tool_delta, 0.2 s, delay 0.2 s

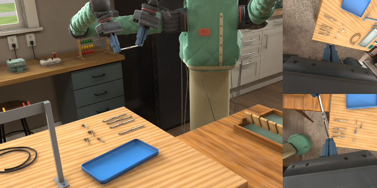R -124 304 1348, 31 90 -30, -63 -5 -78, 2. L -24 264 1273, -35 92 -15, -65 -36 -67, 5. Camera 1402, -2 36 93, 100 6 0

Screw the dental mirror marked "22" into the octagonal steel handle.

R500501501541500507498 L500497501474499513495
